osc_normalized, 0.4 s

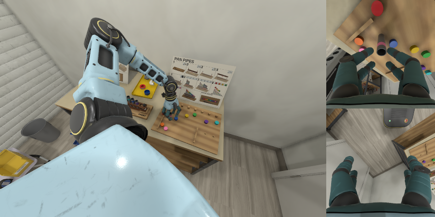R 365 -262 406, 0 0 -100, 0 100 0, 112, tips 19 -66 131, 19 66 131, -19 66 131, -19 -66 131. L 374 325 89, -2 -21 -98, 99 -11 0, 28, tips 19 21 131, 19 -23 131, -19 -21 131, -19 21 131. Base. Head 52 53. Camera 99 59 658, 37 48 -80, 79 -61 0

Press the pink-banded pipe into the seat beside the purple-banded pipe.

[0.000, 0.000, 0.000, 0.000, 0.000, 0.000, -1.00, 0.000, 0.000, 0.000, 0.000, 0.000, 0.000, 0.000, 0.000, 0.000, 0.000, 0.000, 0.000, 0.010, 0.003, -0.008, 0.000, 0.000, 0.000, 0.96, 0.000, -0.020, -0.005, 0.000, 0.027, -0.004, 0.000, 0.027, -0.007, 0.000, -0.023, -0.008, 0.000, 0.000, 0.000, 0.000, 0.000]
